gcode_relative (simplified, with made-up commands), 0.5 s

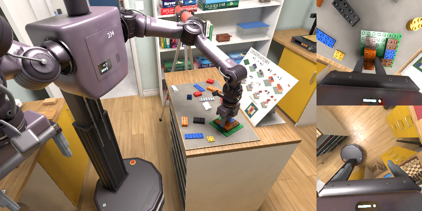R 284 -419 1248, 0 0 -100, 0 -100 0, 110. L 563 263 876, 0 0 -100, 53 85 0, 31. Base. Camera 595 -483 1557, -39 68 -62, 90 44 -8

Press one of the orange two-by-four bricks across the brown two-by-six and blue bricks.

T1 G91 G1 X-0.9 Y-0.8 Z0.0
T2 G91 G1 X-0.2 Y0.4 Z-12.0 A0.0 B0.0 C0.0 S16.6
